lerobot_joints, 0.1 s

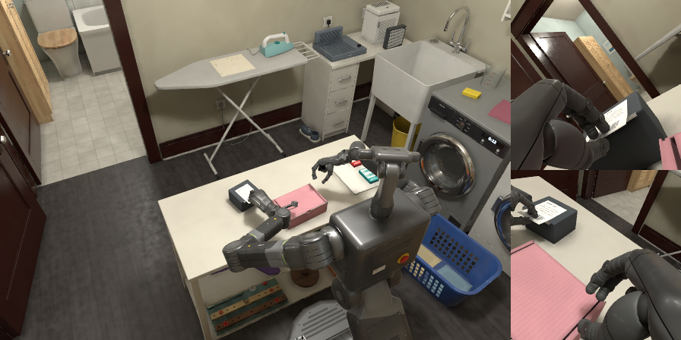R joints 39 36 -28 106 65 -74 20, 482 -119 954, -14 41 -90, 89 44 6, 30, tips 15 25 125, 24 69 126, 6 69 125, -10 40 66, -22 39 60. L joints 51 39 -84 103 -29 -78 100, 566 180 882, 69 16 -71, -69 -15 -71, 3, tips 15 -38 124, 24 -55 126, 6 -57 125, -10 -40 63, -21 -39 57. Torso joints 309. Base. Camera -550 685 2209, 67 -31 -68, -44 -90 -2
{"right_j1.pos": 38.5, "right_j2.pos": 35.5, "right_j3.pos": -27.7, "right_j4.pos": 106.1, "right_j5.pos": 65.2, "right_j6.pos": -73.7, "right_j7.pos": 19.7, "right_grip.pos": 31, "right_thumb_x.pos": 15.1, "right_thumb_y.pos": 24.6, "right_thumb_z.pos": 124.6, "right_index_x.pos": 23.9, "right_index_y.pos": 69.3, "right_index_z.pos": 125.7, "right_middle_x.pos": 6.3, "right_middle_y.pos": 69.1, "right_middle_z.pos": 125.3, "right_ring_x.pos": -9.9, "right_ring_y.pos": 39.9, "right_ring_z.pos": 65.9, "right_little_x.pos": -21.5, "right_little_y.pos": 39.3, "right_little_z.pos": 59.7, "left_j1.pos": 51.3, "left_j2.pos": 38.6, "left_j3.pos": -83.9, "left_j4.pos": 103.3, "left_j5.pos": -29.4, "left_j6.pos": -77.9, "left_j7.pos": 99.9, "left_grip.pos": 3, "left_thumb_x.pos": 14.8, "left_thumb_y.pos": -38.2, "left_thumb_z.pos": 124.1, "left_index_x.pos": 23.9, "left_index_y.pos": -55.4, "left_index_z.pos": 125.8, "left_middle_x.pos": 6.0, "left_middle_y.pos": -57.4, "left_middle_z.pos": 125.4, "left_ring_x.pos": -9.6, "left_ring_y.pos": -40.1, "left_ring_z.pos": 63.4, "left_little_x.pos": -20.9, "left_little_y.pos": -39.1, "left_little_z.pos": 56.9, "t1.pos": 309.2, "forward.pos": 0.0, "left.pos": 0.0, "turn_left.pos": 0.0}

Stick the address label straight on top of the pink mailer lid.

{"right_j1.pos": 38.7, "right_j2.pos": 35.5, "right_j3.pos": -27.7, "right_j4.pos": 106.1, "right_j5.pos": 65.2, "right_j6.pos": -74.0, "right_j7.pos": 19.9, "right_grip.pos": 31, "right_thumb_x.pos": 14.7, "right_thumb_y.pos": 24.8, "right_thumb_z.pos": 124.8, "right_index_x.pos": 24.0, "right_index_y.pos": 68.8, "right_index_z.pos": 125.9, "right_middle_x.pos": 6.3, "right_middle_y.pos": 68.9, "right_middle_z.pos": 125.5, "right_ring_x.pos": -9.9, "right_ring_y.pos": 39.9, "right_ring_z.pos": 66.0, "right_little_x.pos": -21.1, "right_little_y.pos": 38.8, "right_little_z.pos": 59.0, "left_j1.pos": 54.0, "left_j2.pos": 39.1, "left_j3.pos": -84.2, "left_j4.pos": 104.4, "left_j5.pos": -26.6, "left_j6.pos": -78.3, "left_j7.pos": 98.7, "left_grip.pos": 0, "left_thumb_x.pos": 15.9, "left_thumb_y.pos": -47.9, "left_thumb_z.pos": 121.2, "left_index_x.pos": 22.9, "left_index_y.pos": -48.4, "left_index_z.pos": 123.8, "left_middle_x.pos": 5.6, "left_middle_y.pos": -52.5, "left_middle_z.pos": 123.3, "left_ring_x.pos": -9.6, "left_ring_y.pos": -40.1, "left_ring_z.pos": 60.4, "left_little_x.pos": -20.4, "left_little_y.pos": -40.1, "left_little_z.pos": 55.0, "t1.pos": 308.2, "forward.pos": 0.0, "left.pos": 0.0, "turn_left.pos": 0.0}
